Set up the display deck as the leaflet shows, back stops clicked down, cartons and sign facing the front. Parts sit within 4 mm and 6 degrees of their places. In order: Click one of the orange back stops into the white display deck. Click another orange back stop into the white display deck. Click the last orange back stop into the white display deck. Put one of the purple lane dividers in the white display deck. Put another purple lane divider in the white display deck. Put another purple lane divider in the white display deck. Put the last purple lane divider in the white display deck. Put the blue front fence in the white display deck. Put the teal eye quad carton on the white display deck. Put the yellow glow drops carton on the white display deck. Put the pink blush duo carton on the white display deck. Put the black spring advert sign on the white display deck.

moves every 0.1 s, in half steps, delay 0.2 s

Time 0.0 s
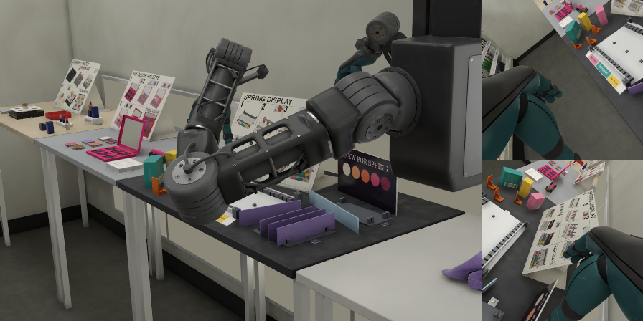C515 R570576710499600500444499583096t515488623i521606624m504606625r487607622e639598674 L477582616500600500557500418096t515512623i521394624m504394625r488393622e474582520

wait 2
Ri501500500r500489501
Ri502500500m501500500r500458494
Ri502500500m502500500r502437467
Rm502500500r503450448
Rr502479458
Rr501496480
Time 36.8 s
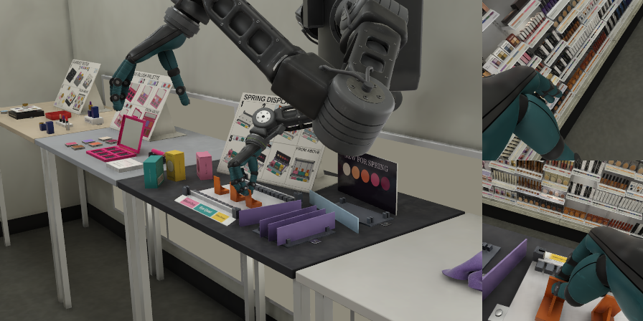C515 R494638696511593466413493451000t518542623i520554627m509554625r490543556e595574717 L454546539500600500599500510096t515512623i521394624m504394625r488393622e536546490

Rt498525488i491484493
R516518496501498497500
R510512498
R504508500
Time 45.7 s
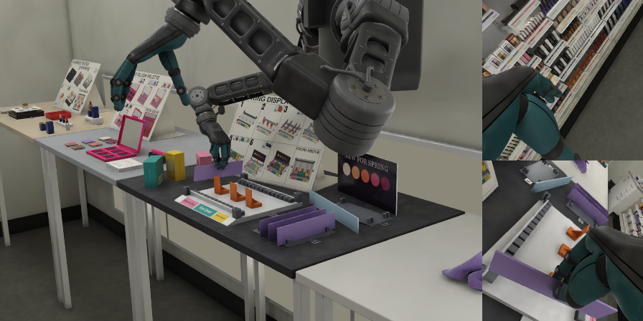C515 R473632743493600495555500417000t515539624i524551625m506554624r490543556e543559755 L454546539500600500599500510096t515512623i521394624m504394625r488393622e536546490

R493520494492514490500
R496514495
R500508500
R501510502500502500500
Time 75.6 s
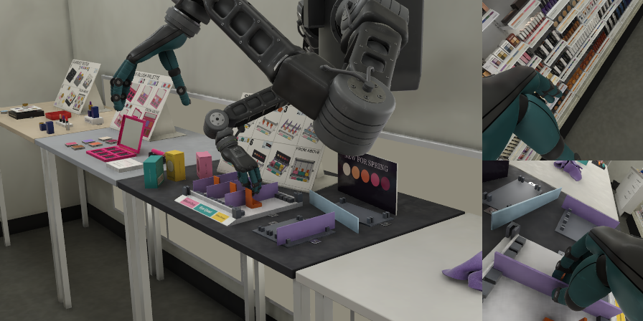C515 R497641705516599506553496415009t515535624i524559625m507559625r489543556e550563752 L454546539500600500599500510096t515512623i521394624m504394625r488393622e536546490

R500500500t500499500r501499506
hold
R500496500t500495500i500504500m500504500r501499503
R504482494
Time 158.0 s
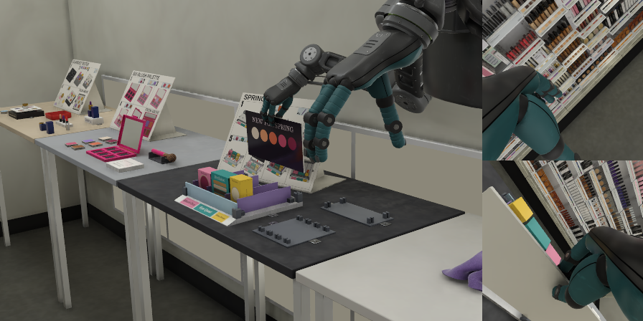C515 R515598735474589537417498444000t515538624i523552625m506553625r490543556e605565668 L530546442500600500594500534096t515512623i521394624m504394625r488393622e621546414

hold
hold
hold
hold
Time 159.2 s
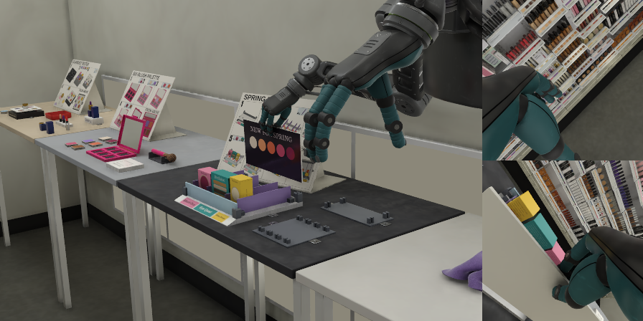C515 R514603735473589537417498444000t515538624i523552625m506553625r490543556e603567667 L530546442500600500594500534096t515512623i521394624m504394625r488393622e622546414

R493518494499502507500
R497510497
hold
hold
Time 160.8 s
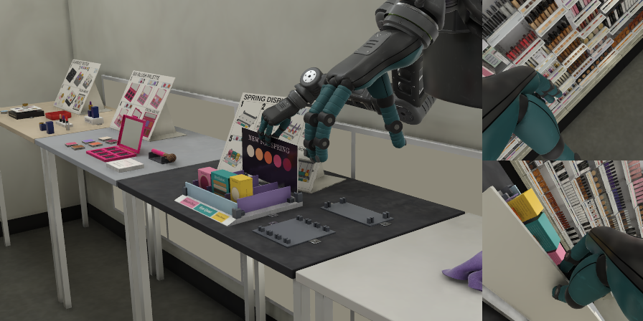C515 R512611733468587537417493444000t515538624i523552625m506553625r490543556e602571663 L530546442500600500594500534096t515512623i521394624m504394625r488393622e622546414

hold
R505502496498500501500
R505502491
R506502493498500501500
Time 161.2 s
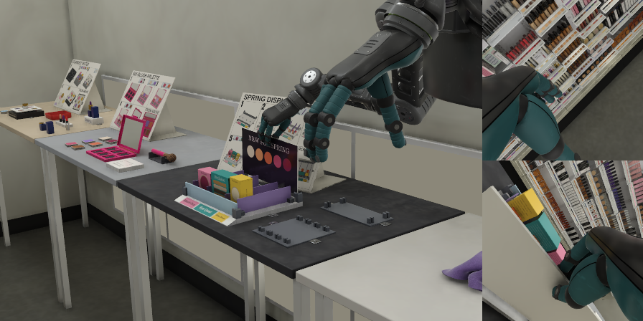C515 R512611733468587536417493444000t515538624i523552625m506553625r490543556e602572663 L530546442500600500594500534096t515512623i521394624m504394625r488393622e622546414

R501502497
R500506500t501512496m500494497
R499510498
R501512497
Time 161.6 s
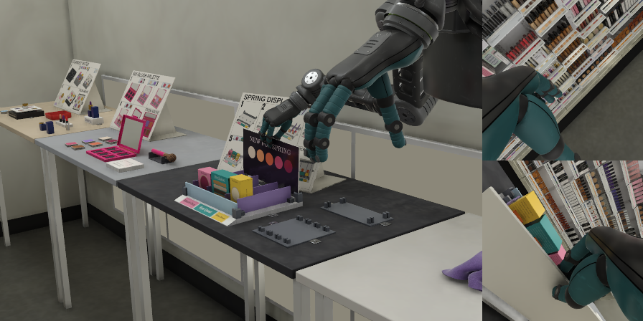C515 R513612732467588535417492445000t515538624i523552625m506553625r490543556e603572662 L530546442500600500594500534096t515512623i521394624m504394625r488393622e622546414

R502512499
R499512503497500499500
R496514506
R492514508497500497500
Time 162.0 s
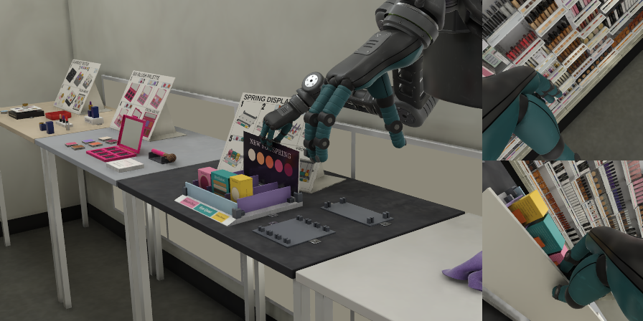C515 R513614731467588535417492445000t515538624i523552625m506553625r490543556e603573662 L530546442500600500594500534096t515512623i521394624m504394625r488393622e622546414

R494514507497500497500
R497508503497500497500
hold
hold
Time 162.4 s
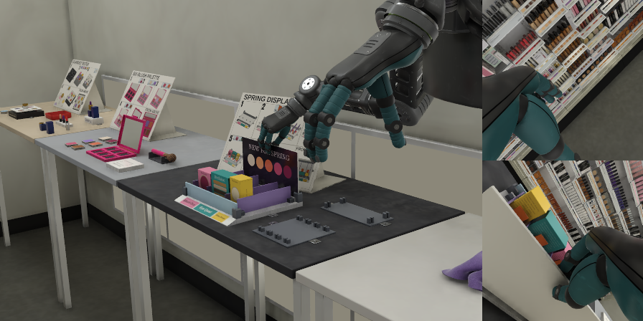C515 R512617733469589533417491445000t515538624i523552625m506553625r490543556e600572663 L530546442500600500594500534096t515512623i521394624m504394625r488393622e622546414

R502506506
R502508510
R501508508
hold
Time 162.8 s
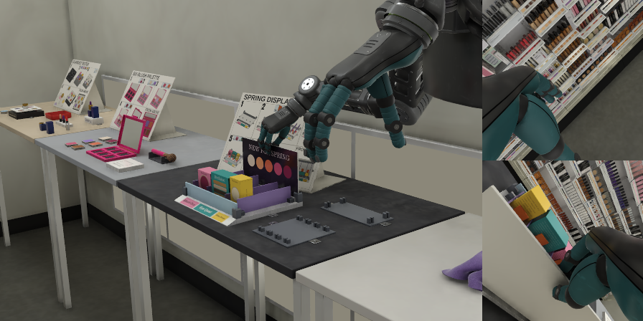C515 R512617733469589532417491445000t515538624i523552625m506553624r490543556e599572664 L530546442500600500594500534096t515512623i521394624m504394625r488393622e622546414

hold
R497512503503500497500
R496516506504500494500
hold
R499510503
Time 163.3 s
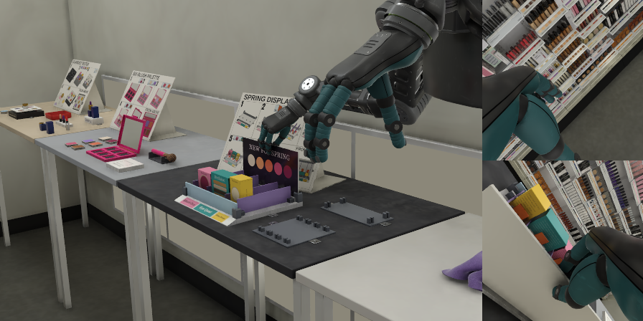C515 R512618734470589533417492445000t515538624i523552625m506553624r490543556e599572664 L530546442500600500594500534096t515512623i521394624m504394625r488393622e622546414

hold
hold
R500514504501500497500
R498518505505500496500
hold
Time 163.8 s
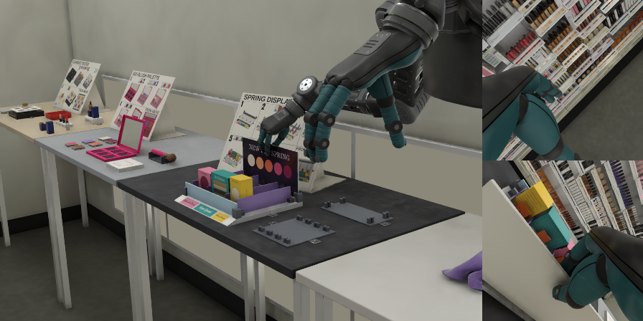C515 R512619734471590534417494445000t515538624i523552625m506553624r490543556e598571665 L530546442500600500594500534096t515512623i521394624m504394625r488393622e622546414

R499510503501500497500
hold
hold
R500514504501500497500m500496498
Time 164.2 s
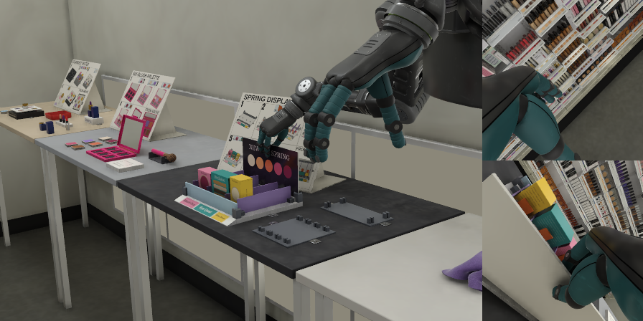C515 R511620735473589535417497444000t515538624i523552625m506553624r490543556e598571665 L530546442500600500594500534096t515512623i521394624m504394625r488393622e622546414

R500518504503500497500
R500516504503500497500
hold
R501510502
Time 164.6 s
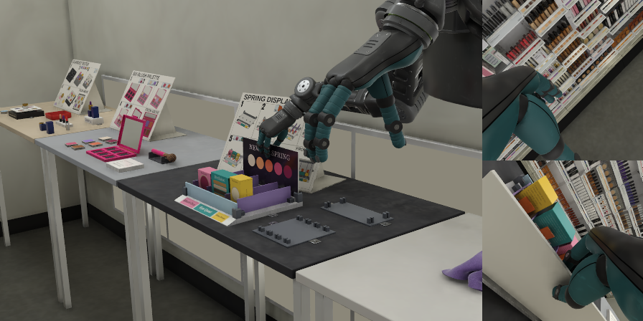C515 R511621735474590536417498444000t515538624i523552625m507553624r490543556e598571665 L530546442500600500594500534096t515512623i521394624m504394625r488393622e622546414

hold
R501510502
R499514503503500497500
R497518503504500494500t502513495m499497499
R499516503
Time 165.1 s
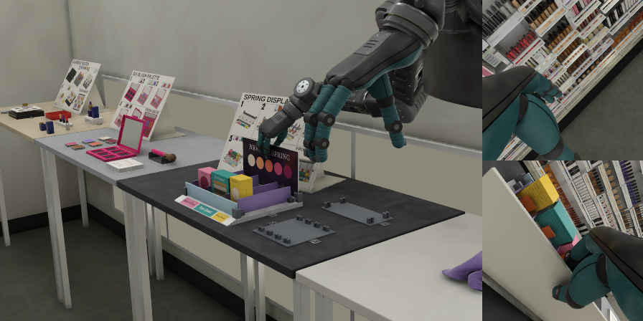C515 R511621735475590537417499444000t515538624i523552625m507553624r490543556e598571665 L530546442500600500594500534096t515512623i521394624m504394625r488393622e622546414

hold
hold
R500516504503500497500
R500518504504500494500
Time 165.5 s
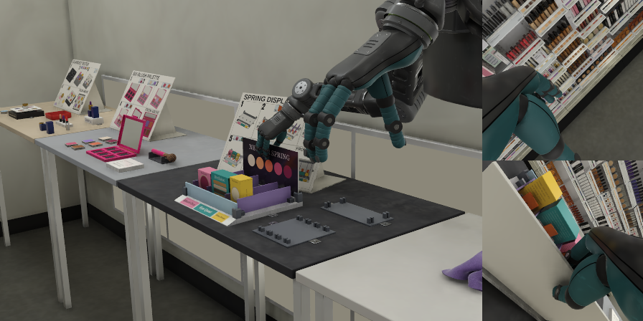C515 R511622736476589538417502444000t515539623i523553625m506553624r490543556e597571666 L530546442500600500594500534096t515512623i521394624m504394625r488393622e622546414

R500516504
hold
hold
hold
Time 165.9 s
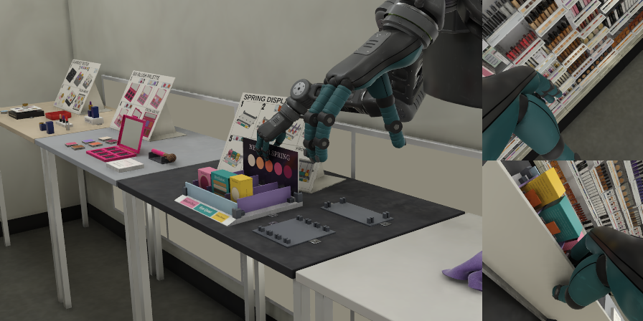C515 R511623736478589540417505444000t515539623i524553625m506553624r490543556e597570666 L530546442500600500594500534096t515512623i521394624m504394625r488393622e622546414

R501514502503500497500
R499518503504500494500t502512496i498492497
hold
hold
R503510501501500497500
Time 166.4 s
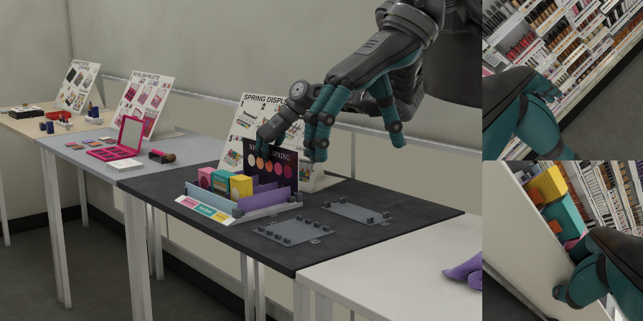C515 R510624736480589541417507444000t515539623i523553625m506553624r490543556e596570666 L530546442500600500594500534096t515512623i521394624m504394625r488393622e622546414

hold
R501510502
R501512502
R501514502503500497500
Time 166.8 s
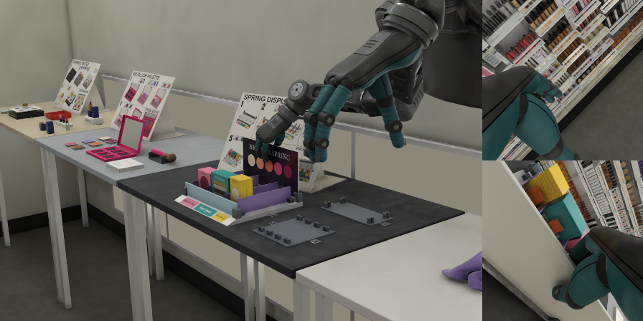C515 R510624736481589541417508444000t515538623i523553625m506553624r490543556e596570667 L530546442500600500594500534096t515512623i521394624m504394625r488393622e622546414

R499516503504500494500
R499516503504500494500
hold
Rt500513496m500498500
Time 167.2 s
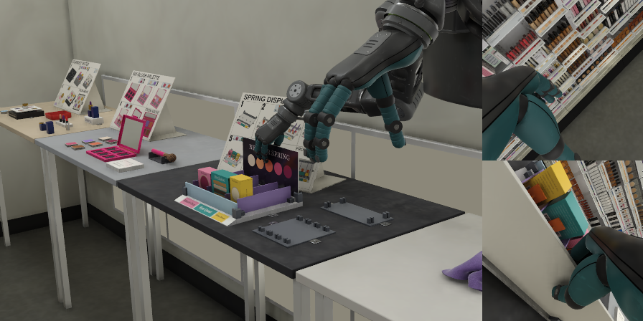C515 R510625737483589543418511444000t516538624i523553625m506552624r490543555e596570667 L530546442500600500594500534096t515512623i521394624m504394625r488393622e622546414

hold
hold
R502514504503500497500
R500518504504500494500
hold
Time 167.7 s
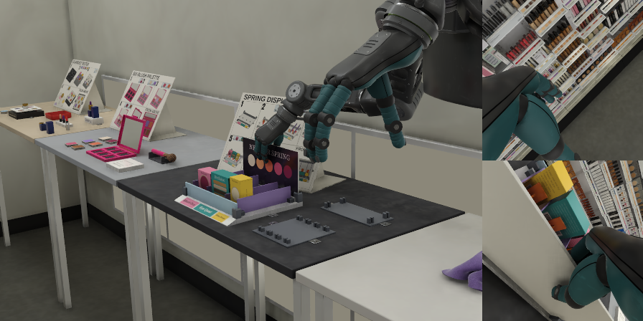C515 R510625737483588544418512444000t516538624i523552625m506552624r490543555e596570667 L530546442500600500594500534096t515512623i521394624m504394625r488393622e622546414

hold
hold
R500500500
hold
R500502500
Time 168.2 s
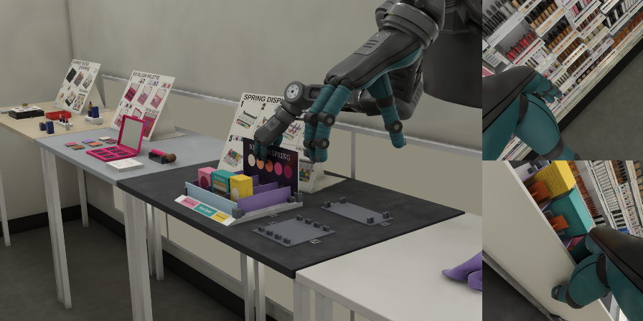C515 R510626737485588545418515445000t516537624i523552625m506552624r490543554e595569667 L530546442500600500594500534096t515512623i521394624m504394625r488393622e622546414

hold
R500500500
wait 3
Rt499510497i499495498m500499500
Rt500503499i500498499
Rt500499500i500501500m500501500
Rt500497500i500503500m500504500
Rt500495500i500507500m500507500
Rt500493500i500510500m500509500r500497503
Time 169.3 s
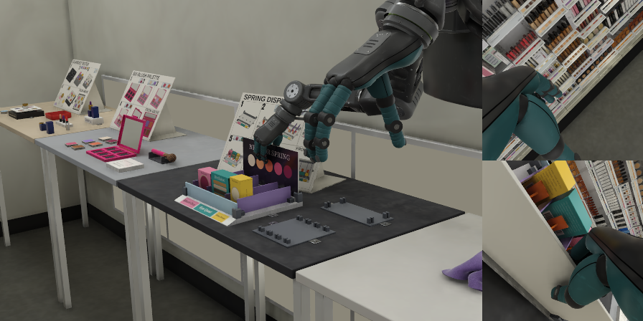C515 R510625737486588545418515445002t516536625i524553625m506553625r490543555e595569668 L530546442500600500594500534096t515512623i521394624m504394625r488393622e621546414

Rt500496500i500507500r500498507
Rt499499500
Rr500500511
Rm500500501r500500510
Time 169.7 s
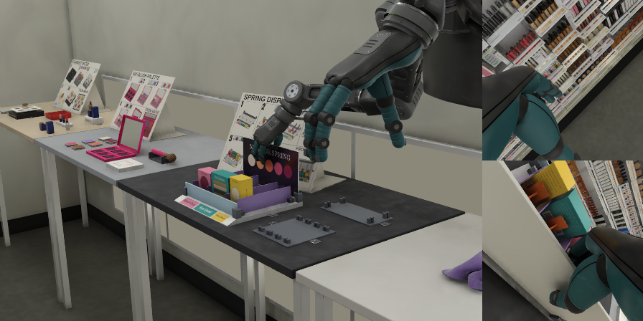C515 R509625737486588545418515445017t516530625i523562625m506562625r490541558e595569668 L530546442500600500594500534096t515512623i521394624m504394625r488393622e622546414

hold
Rr500499500
Rr500500497
Rr500500496
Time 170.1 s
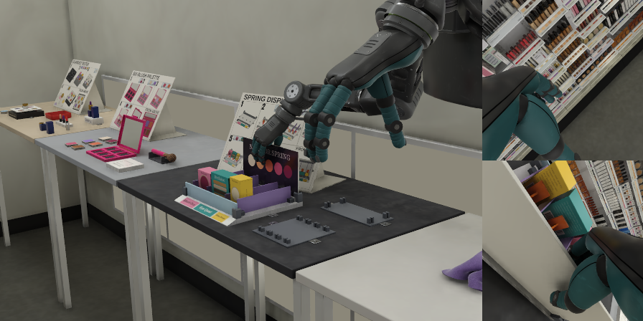C515 R510625737486588545418515445017t515531625i523563625m506563626r490541570e595569668 L530546442500600500594500534096t515512623i521394624m504394625r488393622e621546414

Rt500499500i500501500m500501500
R503490503t500487500i500513500m500513500
R507474506t500486500i500514500m500514500
R518448512
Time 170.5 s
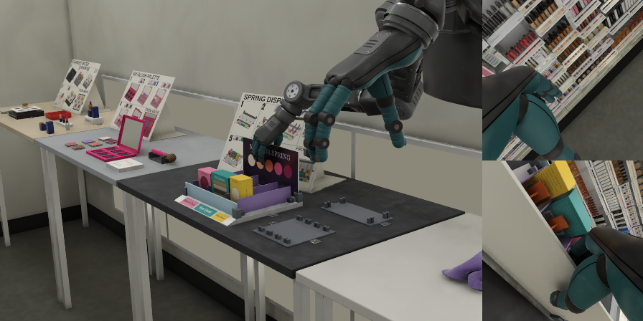C515 R510625737486588545418515445017t515531625i523563625m506563626r490541566e595569668 L530546442500600500594500534096t515512623i521394624m504394625r488393622e621546414

R535422516
R552408520
R564410523
R560426525
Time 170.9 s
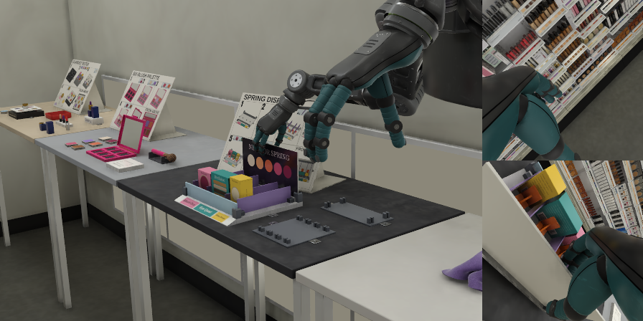C515 R514615739486588545418515445044t515517625i523577625m506576626r490541566e599566669 L530546442500600500594500534096t515512623i521394624m504394625r488393622e622546414

R547448519i500498500
R528470510
hold
hold
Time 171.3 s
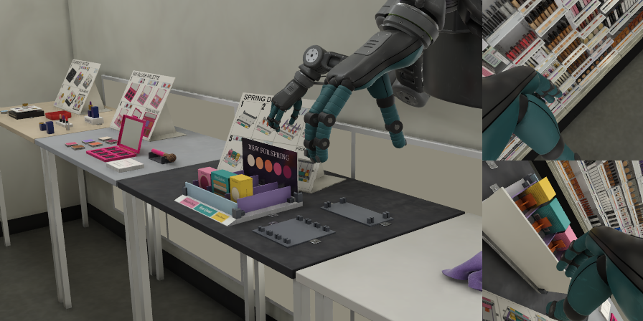C515 R525599743485588545418515445045t515517625i523577625m506577626r490541566e606562670 L530546442500600500594500534096t515512623i521394624m504394625r488393622e622546414

hold
hold
hold
hold
